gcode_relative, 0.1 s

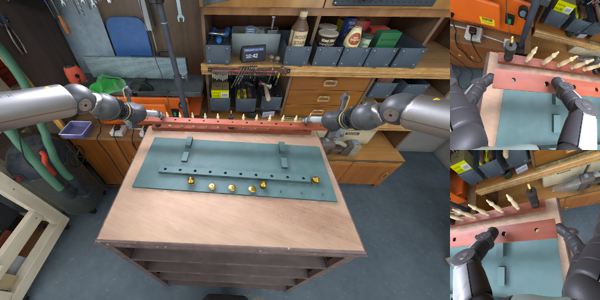R 745 -334 146, 69 14 -71, -2 -97 -22, 89, tips 0 -52 145, 23 103 129, 0 54 146, -23 102 129. L 754 343 144, 69 -16 -71, 0 -98 22, 89, tips 0 52 145, 23 -103 129, 0 -54 146, -23 -102 129. Base. Head 3 48. Camera 137 4 647, 67 3 -74, 5 -100 0

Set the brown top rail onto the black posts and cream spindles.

T1 G91 G1 X20.7 Y2.3 Z2.9 A-0.1 B-0.2 C0.6 S73.3
T1 M100 (middle) 0.0 -1.0 0.2
T2 G91 G1 X17.4 Y2.2 Z3.0 A-0.4 B-0.1 C0.4 S73.0
T2 M100 (middle) 0.0 1.1 -0.8
